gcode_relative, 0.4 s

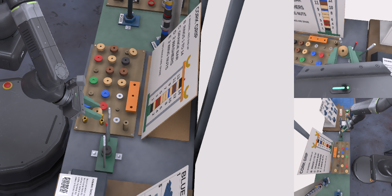R 521 -343 193, 67 24 -70, 34 -94 0, 30. Base. Camera 753 -1185 1402, -6 61 -79, 98 18 7

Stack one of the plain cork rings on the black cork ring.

G91 G1 X36.8 Y-25.5 Z17.6 A0.0 B0.0 C0.0 S26.7
